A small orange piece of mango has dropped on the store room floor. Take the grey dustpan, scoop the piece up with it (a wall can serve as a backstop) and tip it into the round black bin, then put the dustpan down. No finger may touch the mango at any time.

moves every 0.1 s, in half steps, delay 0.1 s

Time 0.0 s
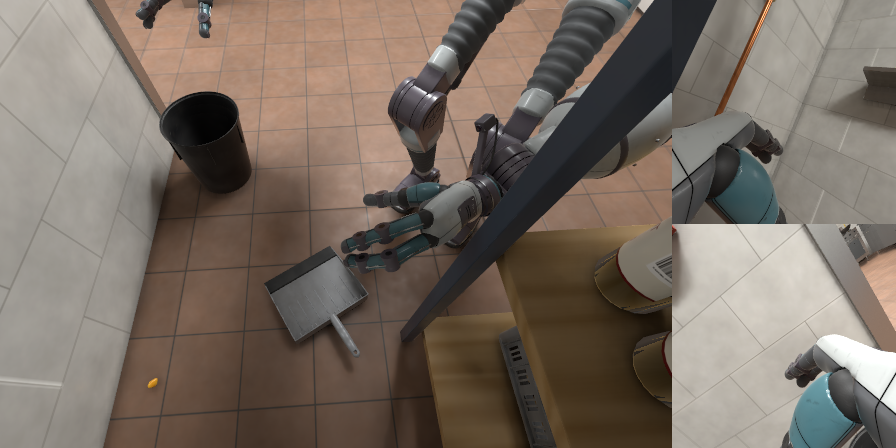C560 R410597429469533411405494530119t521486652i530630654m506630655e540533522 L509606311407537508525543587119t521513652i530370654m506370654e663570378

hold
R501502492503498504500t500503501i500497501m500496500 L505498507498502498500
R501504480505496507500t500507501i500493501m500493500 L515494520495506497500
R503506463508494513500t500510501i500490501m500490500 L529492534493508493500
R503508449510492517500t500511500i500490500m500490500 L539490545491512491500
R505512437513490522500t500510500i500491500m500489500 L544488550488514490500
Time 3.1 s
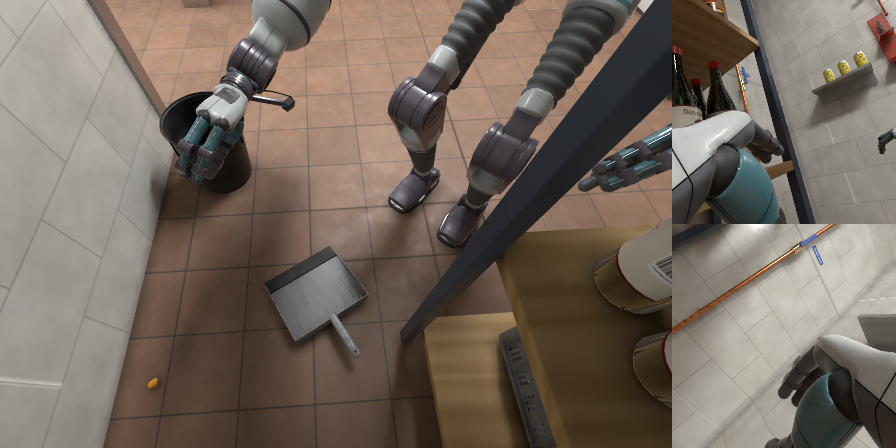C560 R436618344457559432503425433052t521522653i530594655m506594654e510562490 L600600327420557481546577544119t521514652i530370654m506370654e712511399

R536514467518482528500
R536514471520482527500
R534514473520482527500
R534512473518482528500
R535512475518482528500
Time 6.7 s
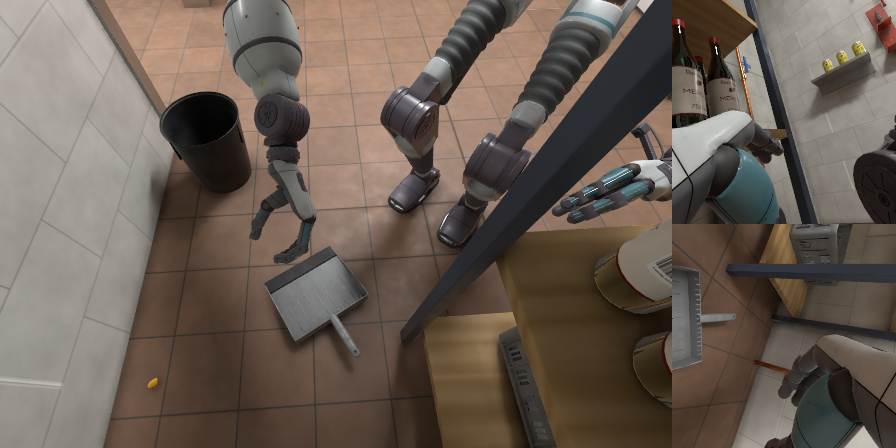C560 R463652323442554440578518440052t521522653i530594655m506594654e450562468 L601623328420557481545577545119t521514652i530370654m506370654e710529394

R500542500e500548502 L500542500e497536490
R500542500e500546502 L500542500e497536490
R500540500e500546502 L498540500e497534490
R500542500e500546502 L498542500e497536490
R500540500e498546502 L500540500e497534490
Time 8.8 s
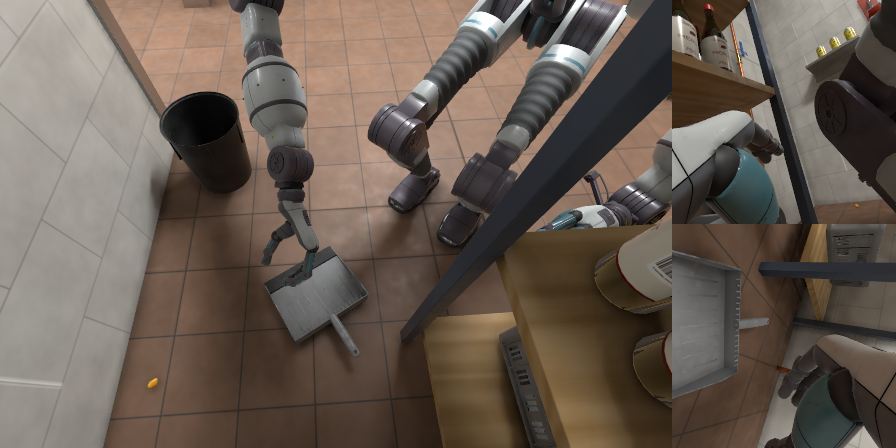C560 R463684323441554439578517440052t521522653i530594655m506595654e449601470 L600656327420556481544578544119t521514652i530370654m506370654e707558385

R504522497500488502500
R505530495502482502500
R509532491503476504500
R514534486505470505500
R518536483507468507500
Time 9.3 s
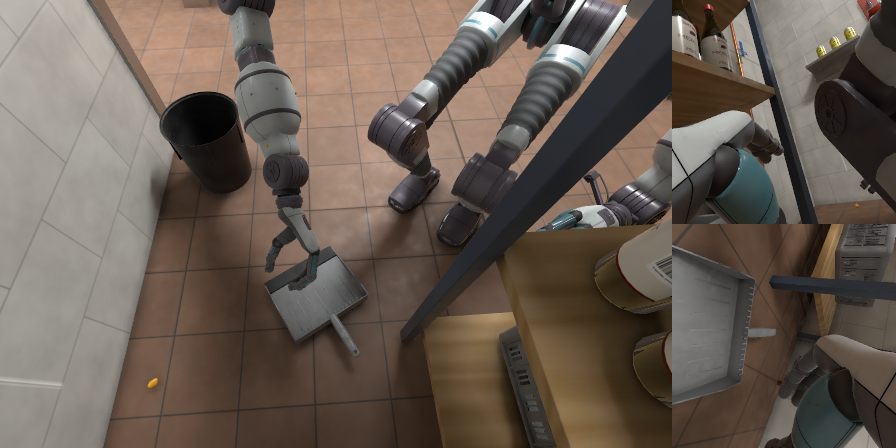C560 R465690321450553431586520453052t521522653i530594655m506594654e444599465 L600656327420557480544578544119t521514652i530370654m506370654e707558385

R519530481509468509500e434470421
R525522480512468510500e435470412
R531516475516470514500e437470402 L500500500
R536514473519472518500e442470391
R542510472519474521500
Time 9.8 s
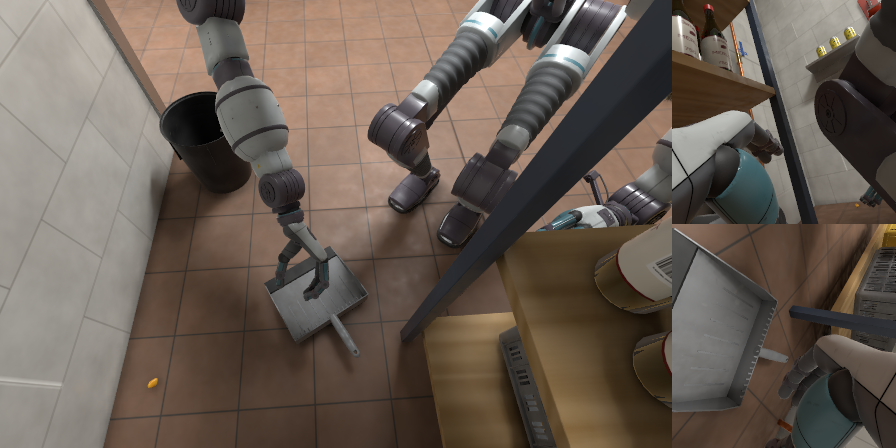C560 R472697315464555425592534480052t521522653i530594655m506595654e429593446 L600656327420557480544578544119t521514652i530370654m506370654e707558386

R547510473522476523500
R551512473524478525500
R553514474524482527500
R555516478524486527500
R556520480524488529500
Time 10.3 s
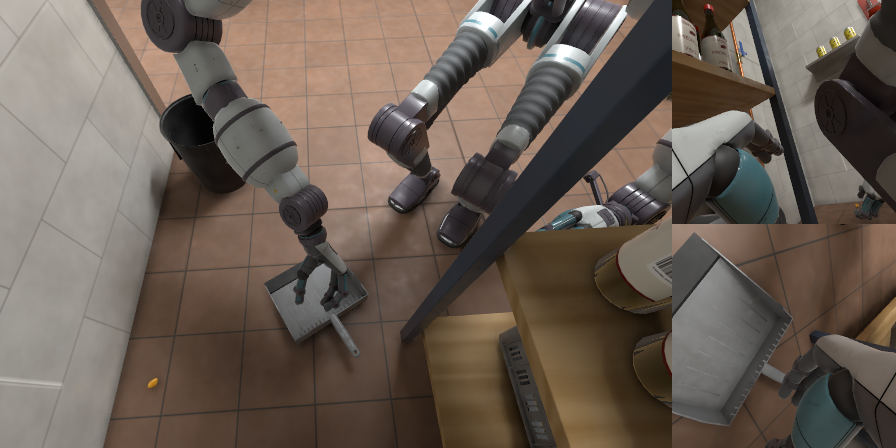C560 R485700308465560428583555506052t521522653i530594655m506595654e421591418 L600656327420557480544578544119t521514652i530370654m506370654e707558386

R556528480523488531500
R558534482523490531500
R558540484523494531500
R557544488523494533500e568546393
R555548490521496531500e573546403
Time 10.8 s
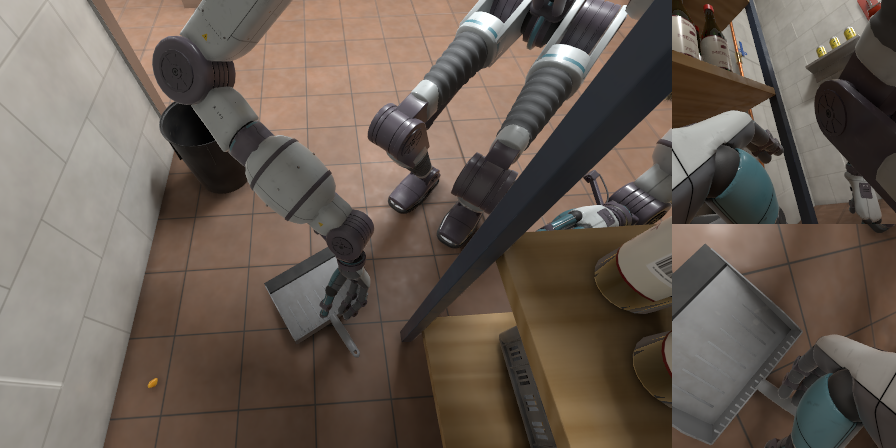C560 R498709304454562436564573525052t521522653i530594655m506595654e430600392 L600656327420557480544578544119t521514652i530370654m506370654e707558385

R551548493518496530500e577544416
R546546495516498524500
R538538497513500520500
R526530498510500515500
R520522501508500511500
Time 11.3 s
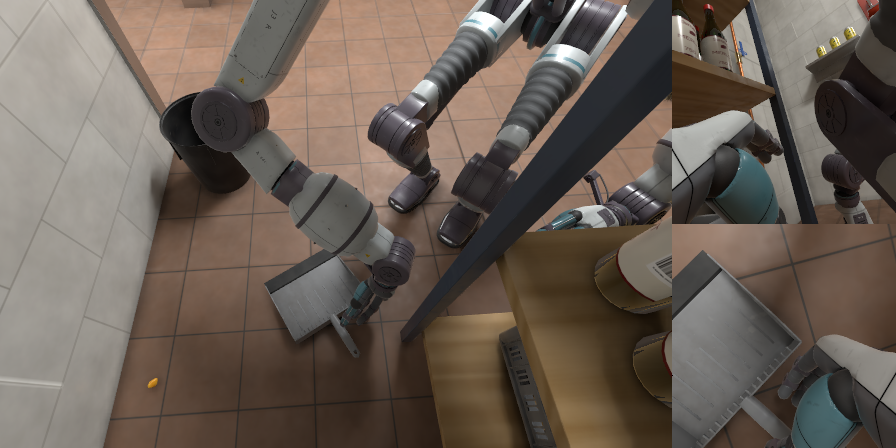C560 R509720302443559443546581538052t521522653i530594655m506595654e448610372 L600656327420557481544578544119t521514652i530370654m506370654e707558385

R510512501505500505500
hold
hold
hold
hold
R500504500
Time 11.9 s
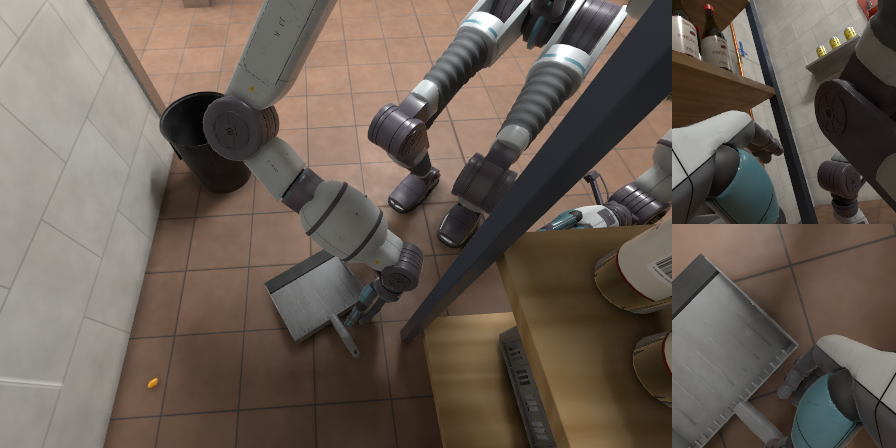C560 R510723302441559445543581540052t521522653i530594655m506595654e453613369 L600656327420557480544578544119t521514652i530370654m506370654e707558385

R498508498
R498510498
R498512498
R500512498
R500510498
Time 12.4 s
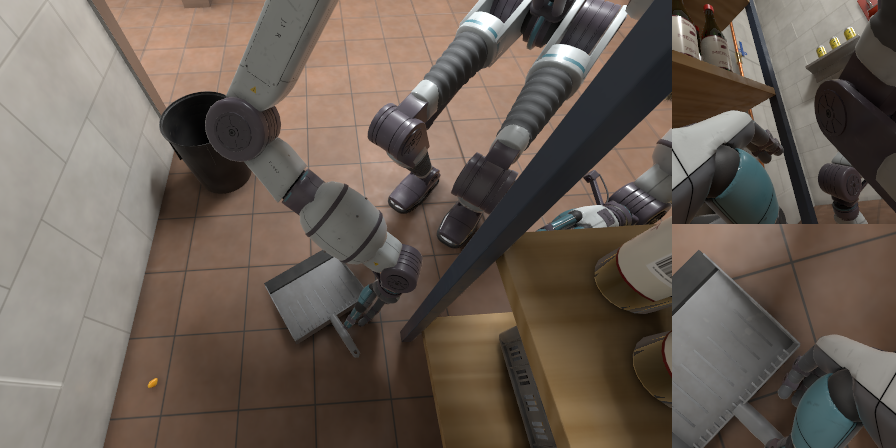C560 R510725302441559445543581540052t521522653i530594655m506595654e454613369 L600656327420557481544578544119t521514652i530370654m506370654e707558385

R498510500
R498510500
R498510498
R498510498
R498510500
